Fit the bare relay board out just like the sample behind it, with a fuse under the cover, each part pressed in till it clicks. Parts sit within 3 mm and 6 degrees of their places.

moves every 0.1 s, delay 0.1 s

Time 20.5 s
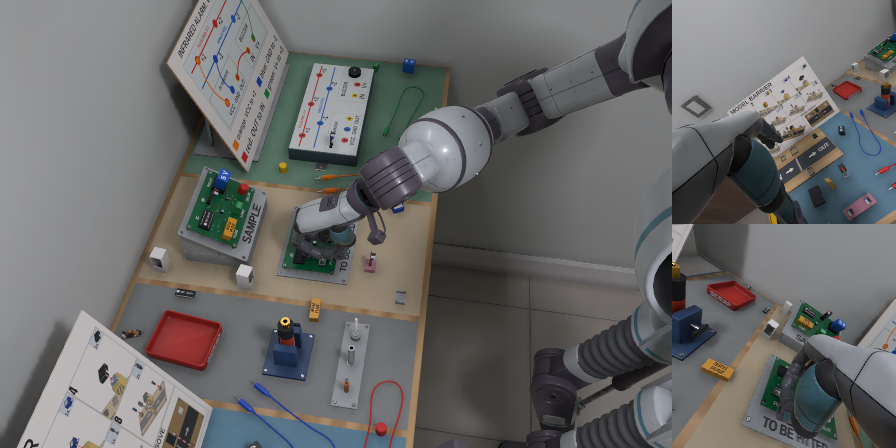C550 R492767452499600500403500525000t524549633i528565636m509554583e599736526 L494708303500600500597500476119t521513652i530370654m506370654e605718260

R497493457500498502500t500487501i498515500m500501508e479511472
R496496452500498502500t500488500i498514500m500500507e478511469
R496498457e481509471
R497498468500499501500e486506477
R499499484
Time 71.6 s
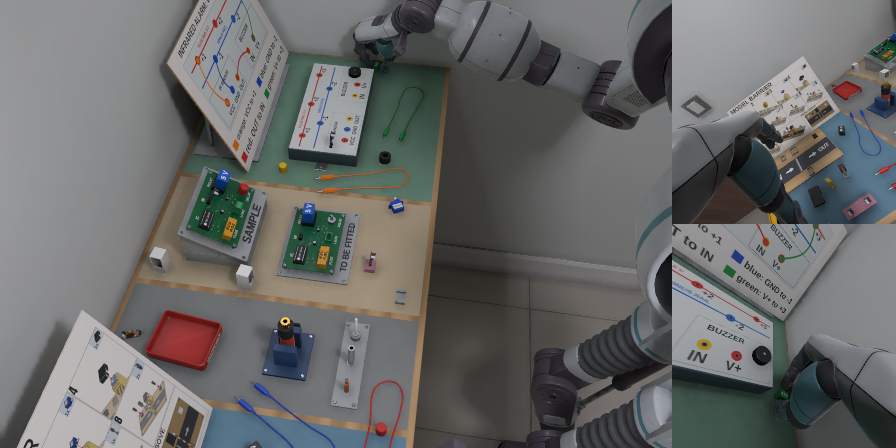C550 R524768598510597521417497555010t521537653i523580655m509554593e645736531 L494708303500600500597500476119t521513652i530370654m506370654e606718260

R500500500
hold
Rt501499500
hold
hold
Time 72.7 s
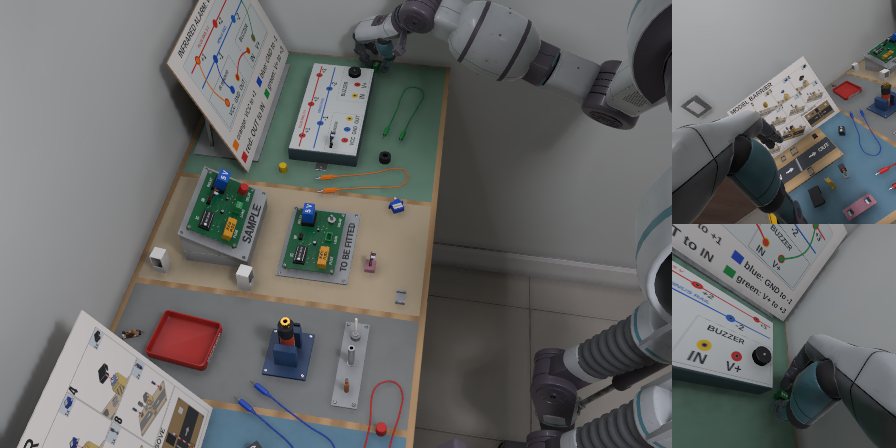C550 R524767598510597521417497555007t521538653i523577655m509554593e644736531 L494708303500600500597500476119t521513652i530370654m506370654e606718260

Rt500504500i501495500
Ri501495500
Rt500504500i501495500
Rt500500499i500499500
Rt501508498i501491497m500500498
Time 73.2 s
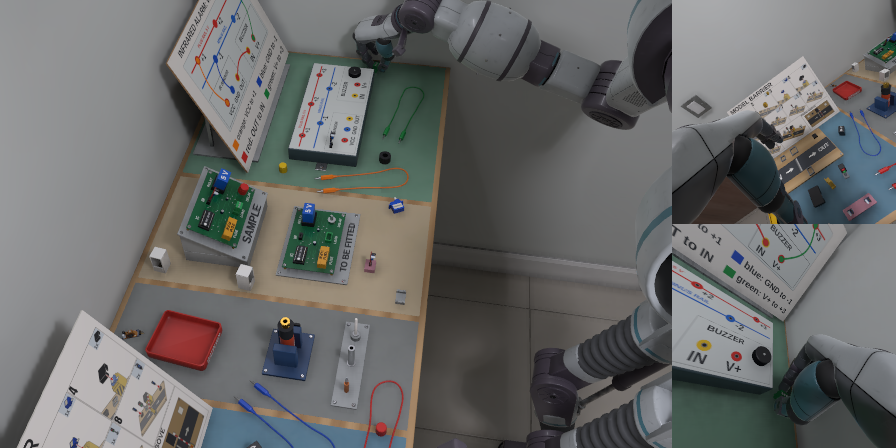C550 R524767598510597521417497555000t522542653i524572656m508554593e644736531 L494708303500600500597500476119t521513652i530370654m506370654e606718260

Rt502517494i503483493m500499496
Rt502523492i504478491
Rm500500496
Rm500500496
Rm500500496
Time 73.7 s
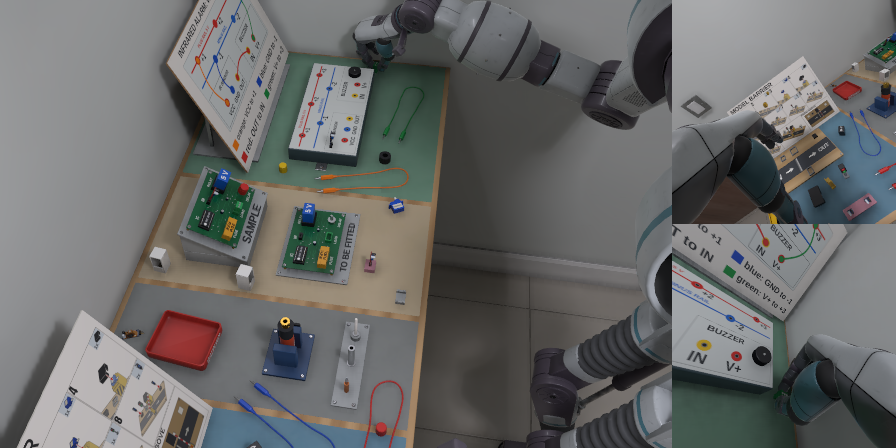C550 R524767598510597521417497555000t521544652i525570655m508554588e644736531 L494708303500600500597500476119t521513652i530370654m506370654e606718260

Ri503479491m500500496
hold
R500497500t504521492m500500496
R500491500
R499481495m500500497
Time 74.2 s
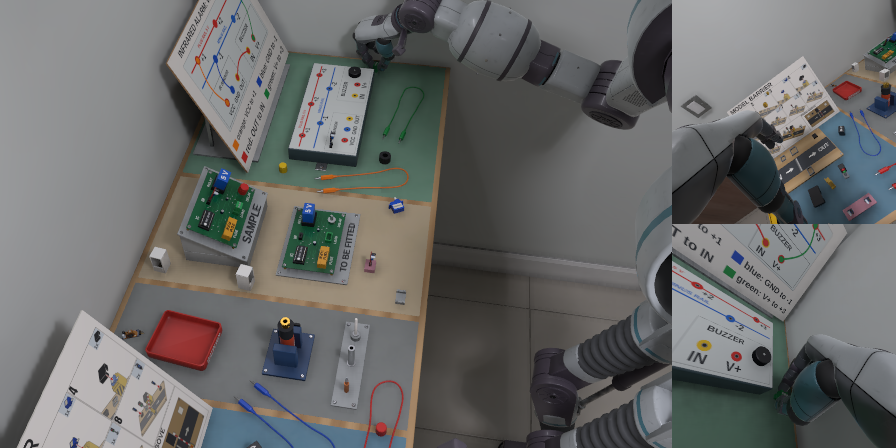C550 R524767598510597521417497555000t521544652i525570655m509554583e644736531 L494708303500600500597500476119t521513652i530370654m506370654e606718260

R497471485t504521493m500501498
R494469469500499500500
R490474453500497500500m500502498
R487484441499497500500
R486490435499496500500
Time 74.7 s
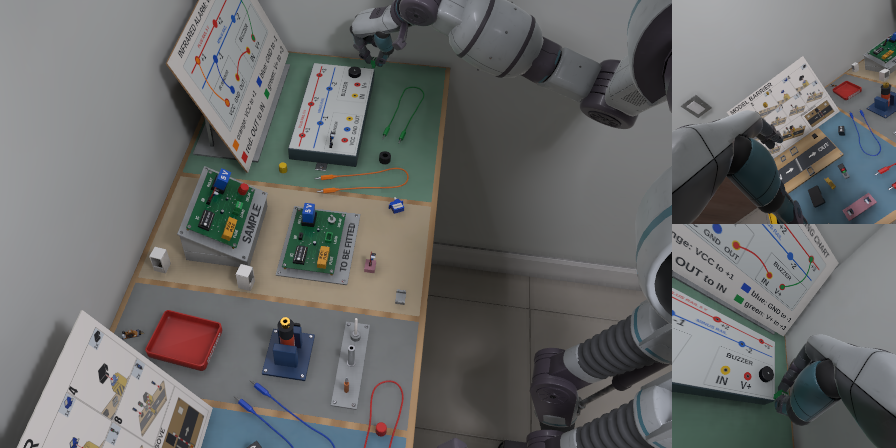C550 R521754584508597521415496553000t521544652i525570655m509555579e644736531 L494708303500600500597500476119t521513652i530370654m506370654e606718260

R486494434500496500500
R485495433500496501500
R485495433500496501500
R485494433499495501500
R486494434500495500500
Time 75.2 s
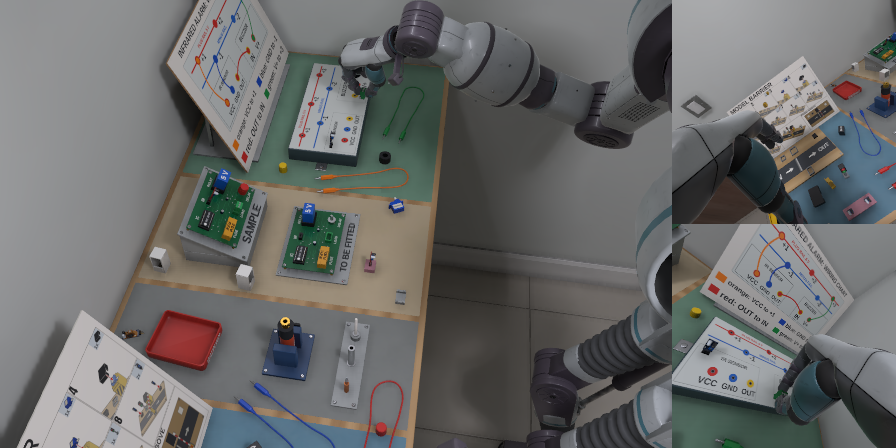C550 R514751551505597522412494547000t521544652i525570655m509556579e640743523 L494708303500600500597500476119t521513652i530370654m506370654e605718260

R486495434500495500500
R486497434500495501500
R486499434499495501500
R487503435499495501500t505522492
R486505435500495501500
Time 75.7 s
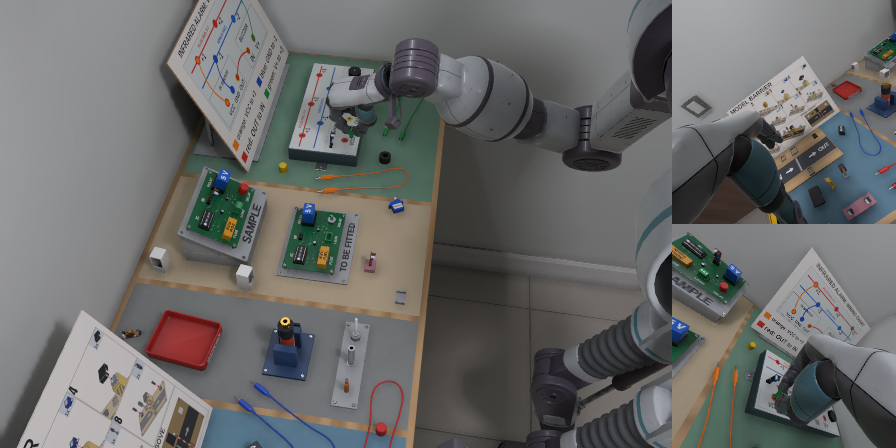C550 R506749518502597523408493540000t521544652i525570655m509556579e631749512 L494708303500600499597500476119t521513652i530370654m506370654e605718260

R486509435500496500500
R486509434499496500500e480511471
R486509434499496501500
R486509435499496501500
R487509439500497501500
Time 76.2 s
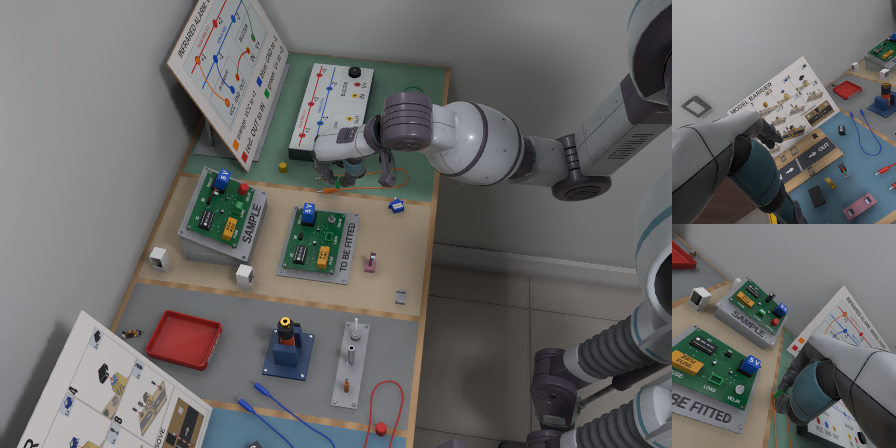C550 R499753485499597523406492533000t522544652i525570655m509556579e621755498 L494708303500600499597500476119t521513652i530370654m506370654e605718260

R489508446500497501500
R492509459
R495511474e496503488
R497510487e499501496
Re501500499
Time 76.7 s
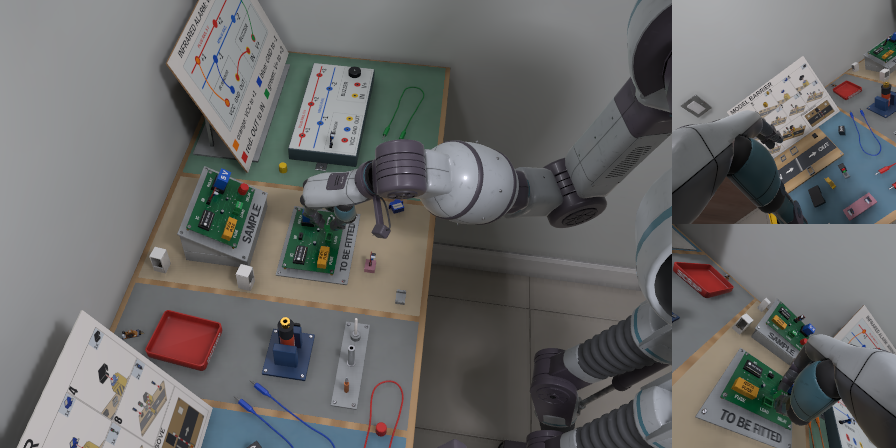C550 R495758463498597523405491530000t522544652i525570655m509556579e615759484 L494708303500600500597500476119t521513652i530370654m506370654e606718260

R500501499499499500500
hold
hold
hold
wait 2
R500501501
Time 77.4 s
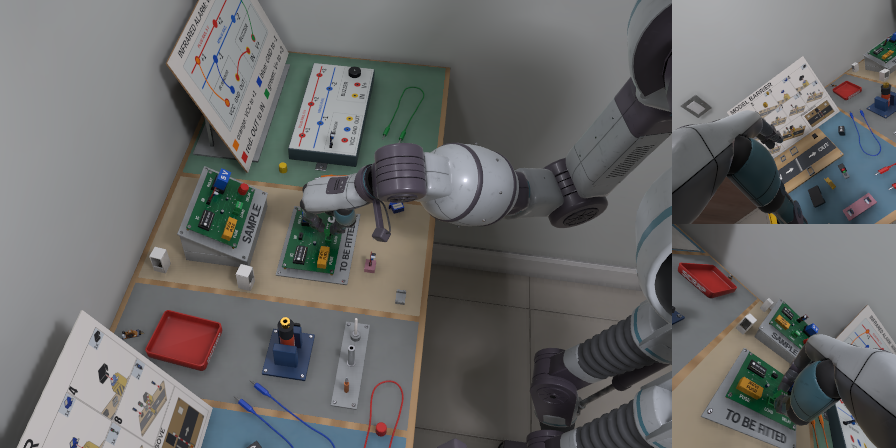C550 R495758463498597522405491529000t522544652i525570655m509556579e616759484 L494708303500600500597500476119t521513652i530370654m506370654e606718260

R501503502501501501500
R501505502
R501506502501501501500
R501506501
R501506500
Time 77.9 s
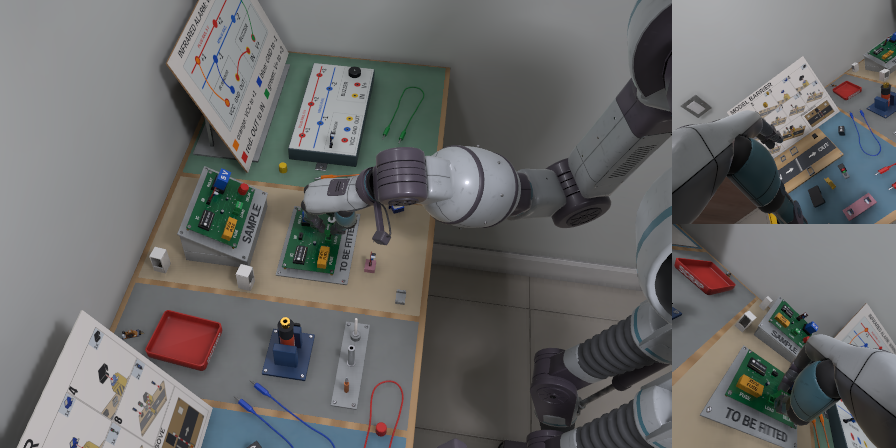C550 R495760464497597523405490530000t522544652i525570655m509556579e617759484 L494708303500600500597500476119t521513652i530370654m506370654e606718260

R500506500
R499506500
R500507501
R500500500t506522493i503480492
hold
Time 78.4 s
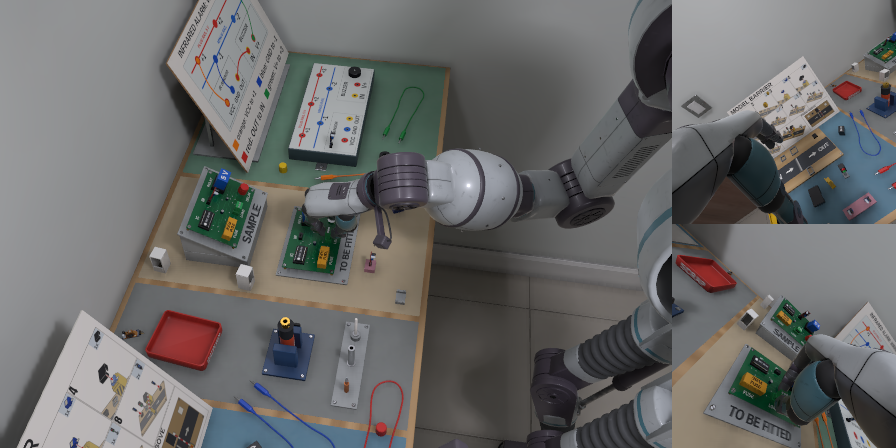C550 R495763463497597523405489530000t522544652i525570654m509556579e619759484 L495708303500600500597500476119t521513652i530370654m506370654e606718260

hold
hold
hold
hold
R499501501
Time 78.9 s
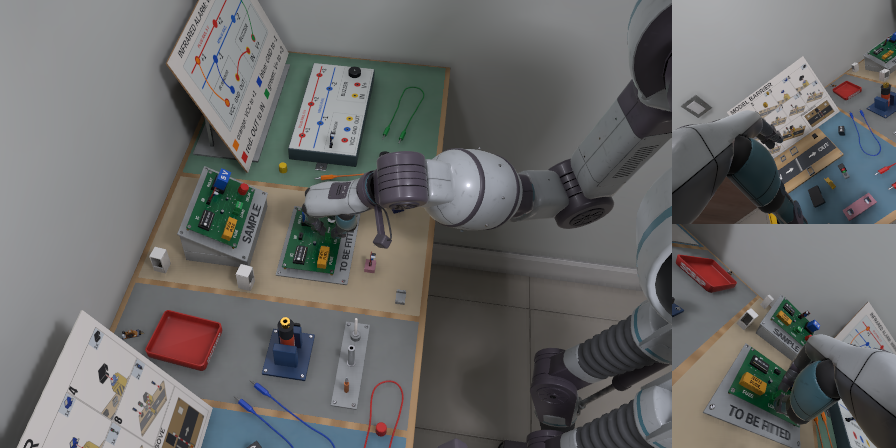C550 R495762463497597523405490530000t523544653i525570655m509556579e618759484 L494708303500600500597500476119t521513652i530370654m506370654e606718260

R499502501
hold
R499503501
hold
hold
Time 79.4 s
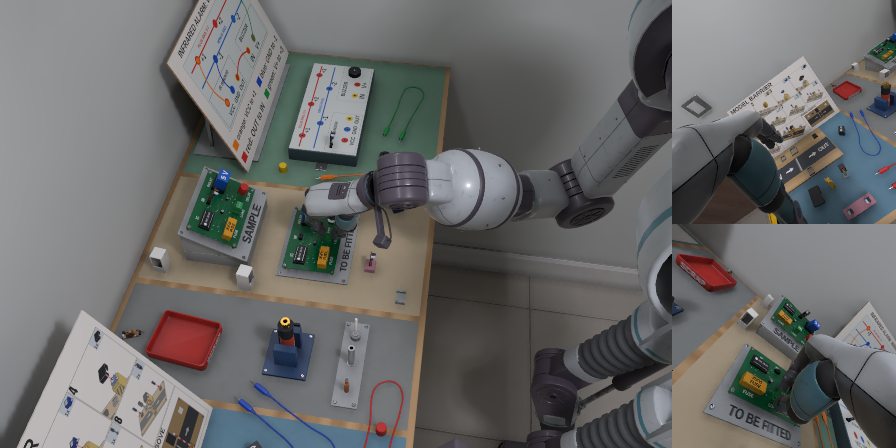C550 R495762464497597523405490530000t523544653i525570655m509556579e619759484 L494708303500600500597500476119t521513652i530370654m506370654e606718260

hold
R499503500t505526490i504476490
R499505500t506530487i505472487
R499506499t506531487
R499506500
R499508500
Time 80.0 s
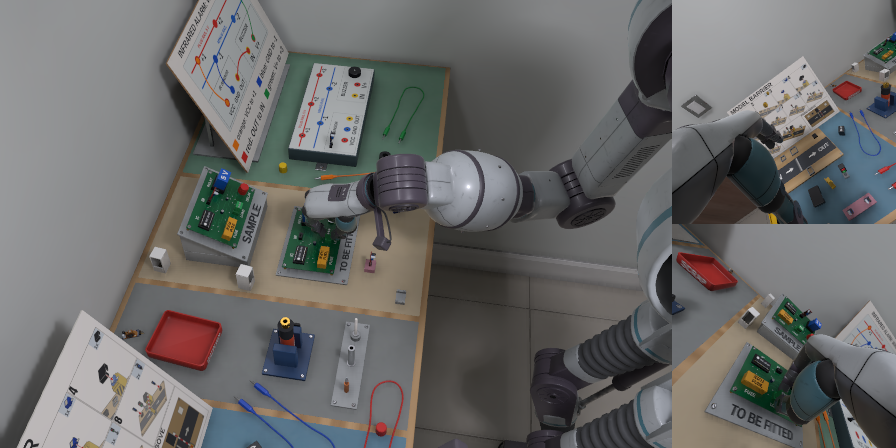C550 R495763463497597523405490530000t522544653i524570654m509556579e619759484 L494708303500600500597500476119t521513652i530370654m506370654e606718260

R499509500
hold
hold
Rt504529488i506470486
hold
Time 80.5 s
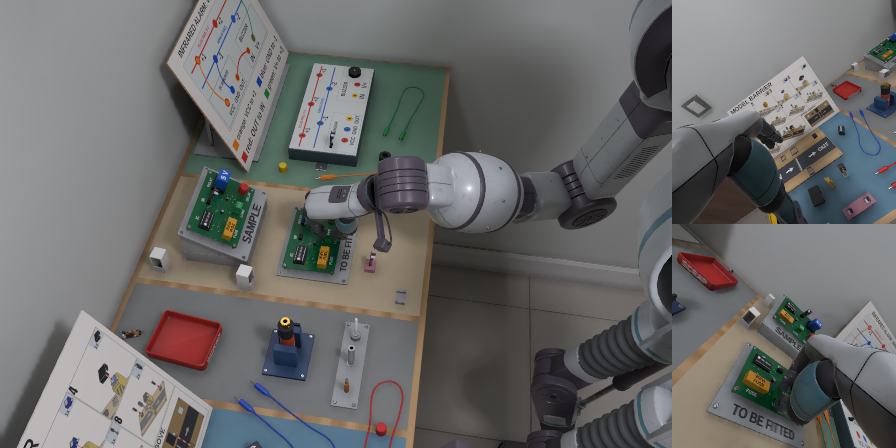C550 R495764463496597524405489530000t521545652i524570655m509556579e619759483 L495708303500600500597500476119t521513652i530370654m506370654e606718260

hold
R499505500t502515495i503484494
R499502500t501500500i500500501
Ri500501500
Rt501500500
R500502501t501500500i500501499
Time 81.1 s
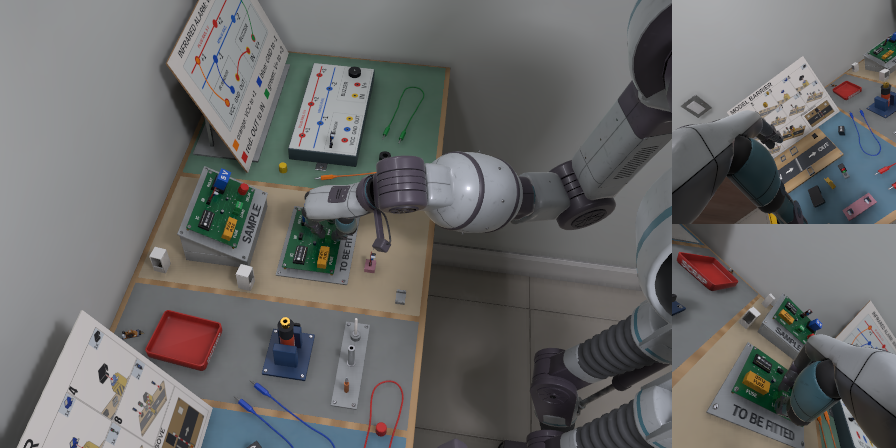C550 R495764463497597523405490530001t520542653i524571655m509556579e619759483 L494708303500600500597500476119t521513652i530370654m506370654e606718260

hold
R500501500t501498500i500502500
Ri499502500
Rt500498499
Ri500501500
hold
Rt501499500
hold
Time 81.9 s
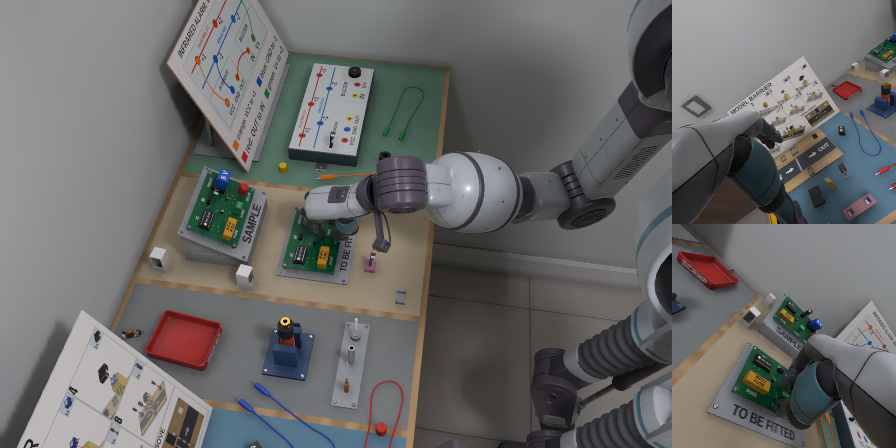C550 R495764463497597523405490530005t521540652i524574655m509556579e619759483 L494708303500600500597500476119t521513652i530370654m506370654e606718260

R500495500
R500487500t501500501
R501480492499498500500t500495501i499506500m500498504
R505479477499494500500t500494501i499508500m500499505
R508481459498487499500m500499509e493500496
R511486445497478499500i499504500m500500506e494499500
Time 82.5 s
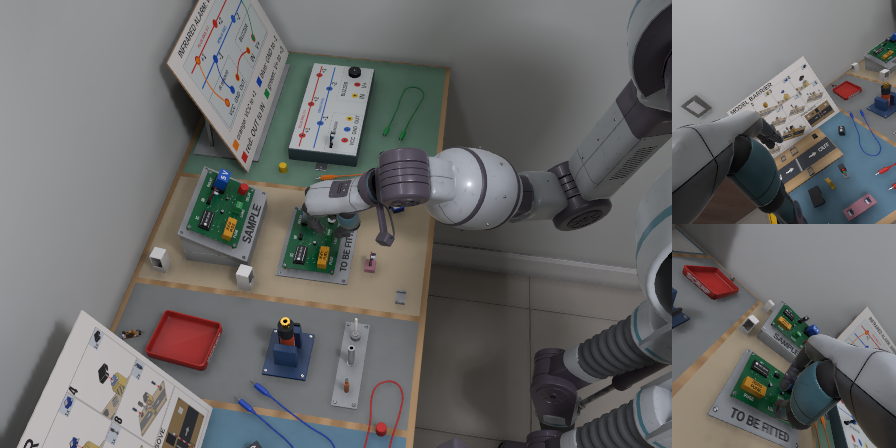C550 R496758459496597523404489527010t521536653i524578655m509554582e617759482 L494708303500600500597500476119t521513652i530370654m506370654e606718260

R512489439496471498500e495498504
R513492439496467497500m500500503e493498507
R511490442495466497500e487496509
R510493445495465496500m500500503
R510493446495465496500m500500503
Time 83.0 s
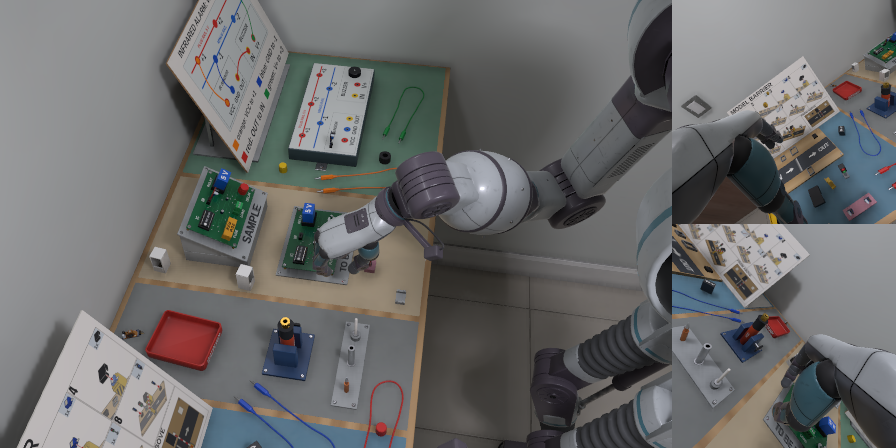C550 R501751430490598515402493480014t521534653i523583655m509554589e613758484 L494708303500600500597500476119t521513652i530370654m506370654e606718260

R510493447495465495500
R510496447496465495500m500500502
R509500447497465494500
R508506444497465494500e458486505
R508511441497465494500e454482504
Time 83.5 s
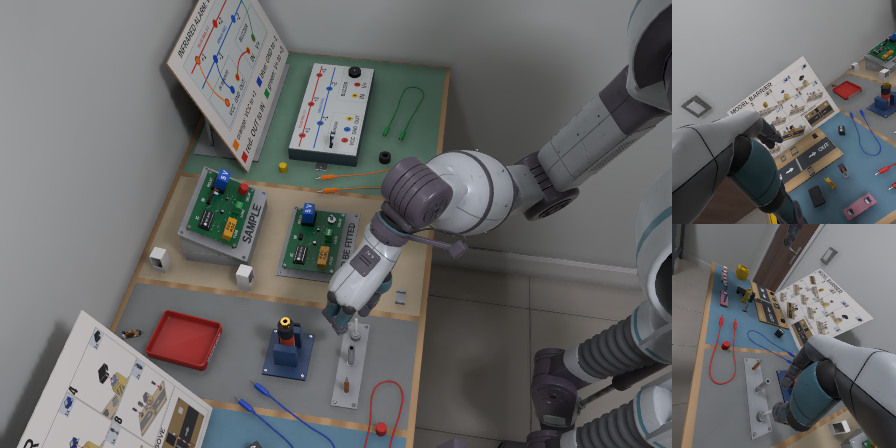C550 R507749403491600504430497429014t521534653i523583655m509554592e599755486 L494708303500600500597500476119t521513652i530370654m506370654e606718260

R509515441498467494500e451479502
R510516442498471495500e454481493
R509514450499478496500e464487486
R507511461499485497500e479494481
R504506475499491498500
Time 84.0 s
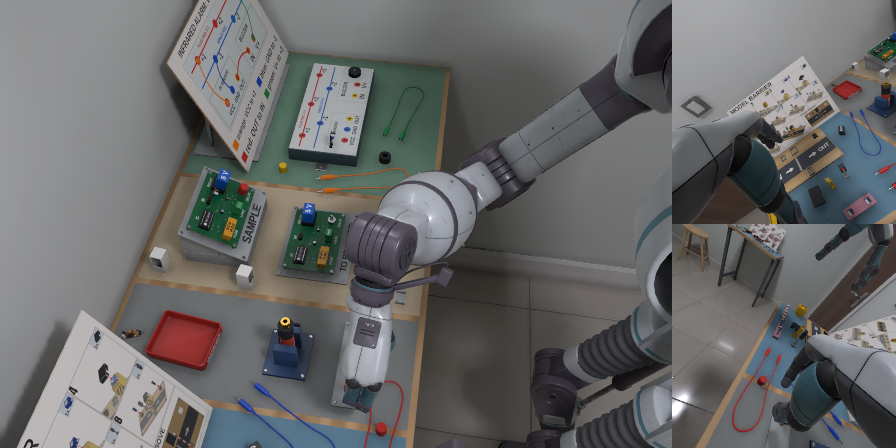C550 R511755375498600501474501403014t521534653i523583655m509554593e576746484 L494708303500600499597500476119t521513652i530370654m506370654e606718260

hold
R500501498
hold
hold
hold
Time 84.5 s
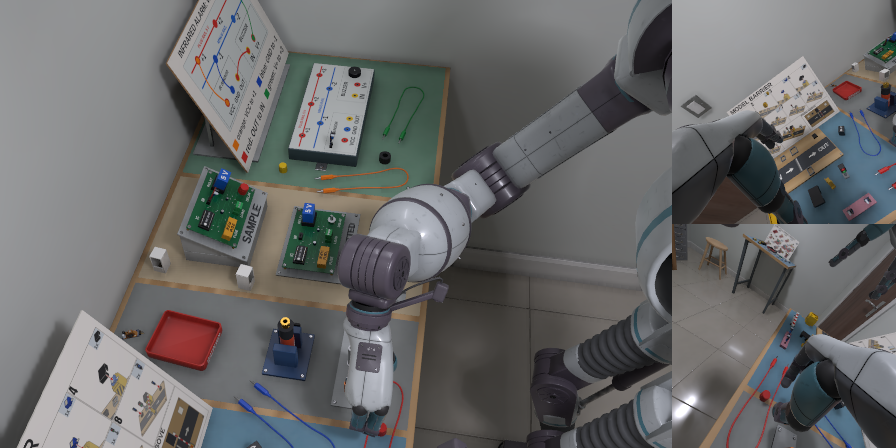C550 R513757368500600500482500402014t521534653i523583655m509554593e573745480 L494708303500600500597500476119t521513652i530370654m506370654e606718260

hold
hold
hold
R501501500
R502503499
R503505498
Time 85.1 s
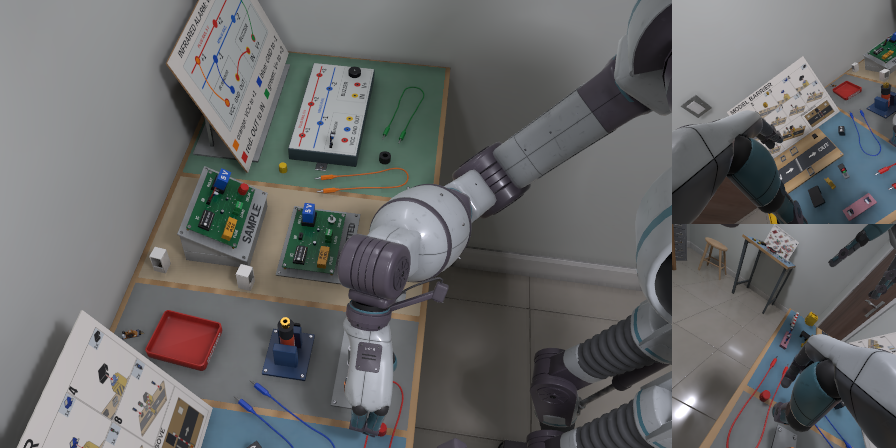C550 R513757368500600500482500402014t521534653i523583655m509554593e573745480 L494708303500600500597500476119t521513652i530370654m506370654e606718260

R503505497
R504505497
R504504497499500499500
R504505498
R503504498
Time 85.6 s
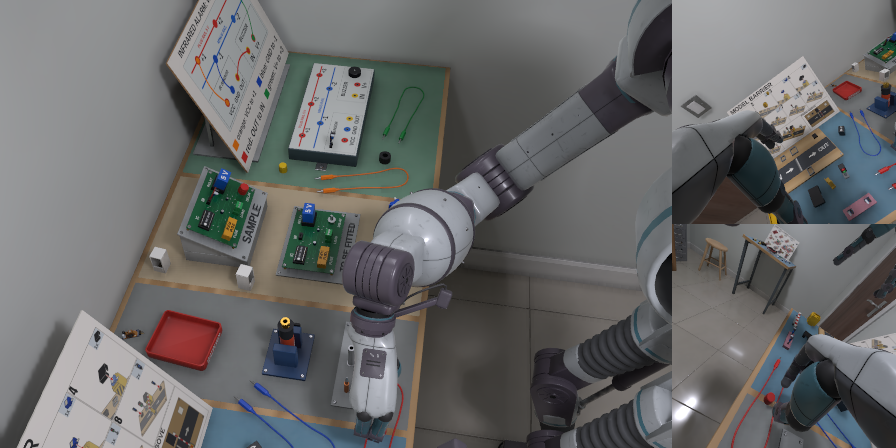C550 R514760367500600499482500402014t521534653i523583655m509554593e575746479 L494708303500600500597500476119t521513652i530370654m506370654e606718260

R503505498
R503504498
R504505498
R503505498
R502506499
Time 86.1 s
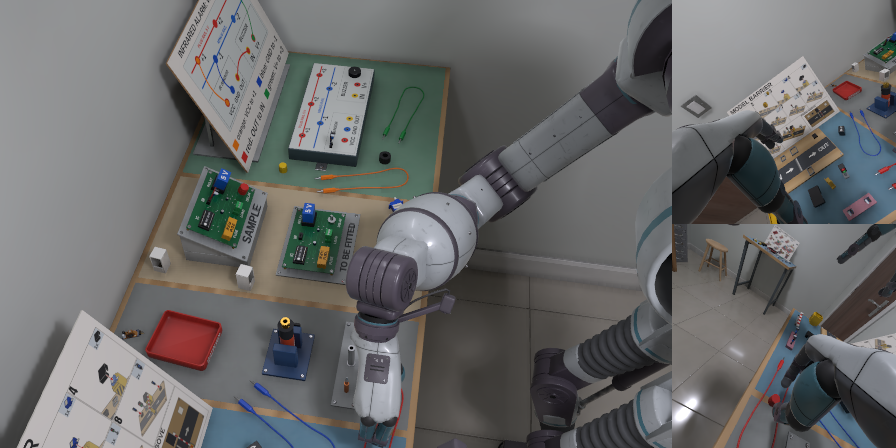C550 R516762366500600499482499402014t521534653i523583655m509554593e577747479 L494708303500600500597500476119t521513652i530370654m506370654e606718260

R500506500
R500506500
R500506500
R500507500
R500506500
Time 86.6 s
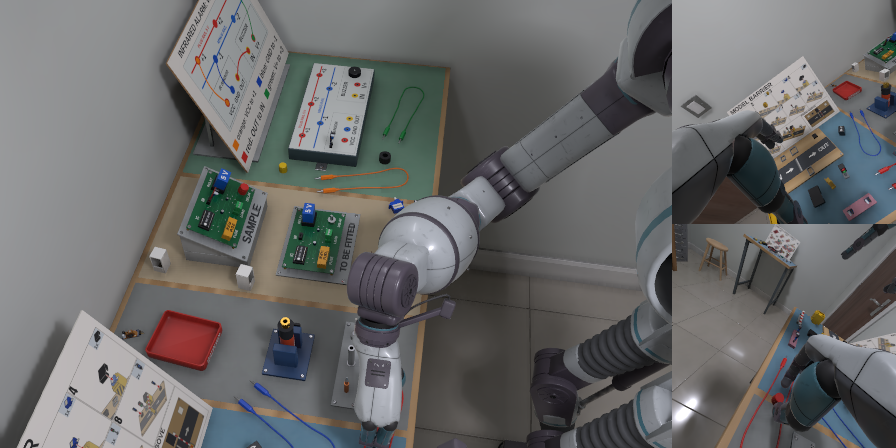C550 R516765365500600499482499402014t521534653i523583655m509554593e578748479 L494708303500600500597500476119t521513652i530370654m506370654e606718260

R500506500
R500506500
R500507500
R500506500
R500500500
